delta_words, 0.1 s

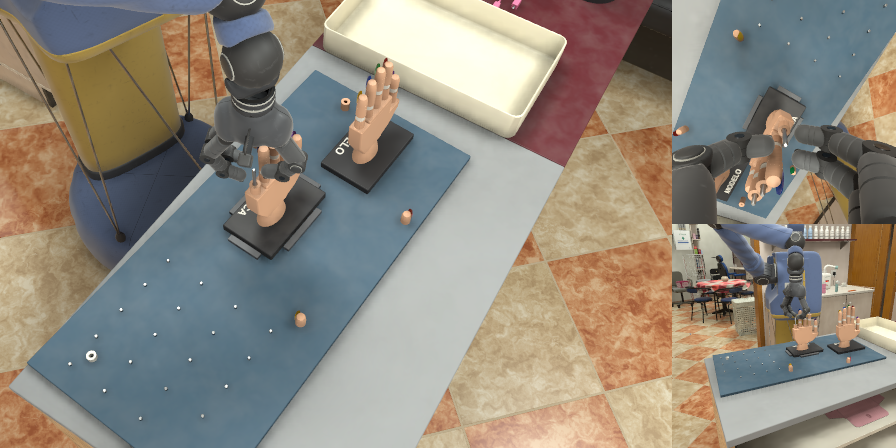R -76 899 634, -3 100 4, -99 -4 15, 19, tips 0 -22 159, 15 20 160, -15 20 160. Camera 1101, 5 85 52, 100 -6 0

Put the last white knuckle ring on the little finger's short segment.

R left 12 up 14 near 14 ccw 1t500500500i500500500m500499500
